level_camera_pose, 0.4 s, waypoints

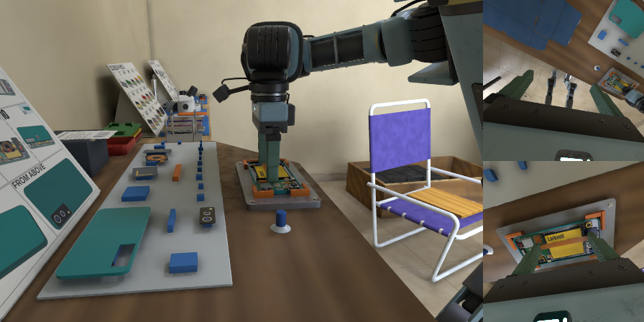R 47 196 603, 0 100 0, -8 0 100, 90. L 93 -58 236, 0 100 0, -35 0 94, 110. Base. Camera 226, 0 30 96, 100 1 0
R512549401500600500492500600090 L523485309500600500465500594110 B500500500

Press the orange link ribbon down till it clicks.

R512548401500600500491500600089
